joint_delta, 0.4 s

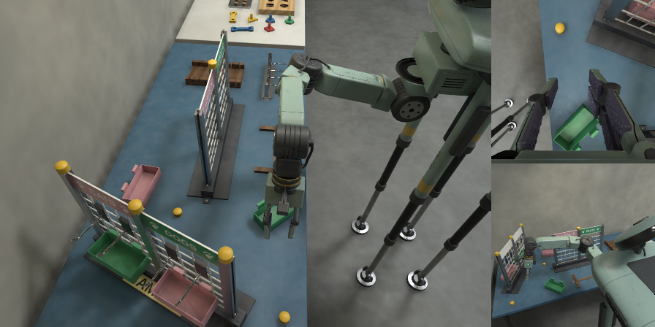R joints -4 106 -81 84 -75 84 4, 595 480 204, 1 27 -96, 100 -5 -1, 44. Torso joints 586. Base. Camera 627 915 931, 8 -66 -75, -99 -12 0

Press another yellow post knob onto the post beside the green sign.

R396454438428451452495500 B500500500
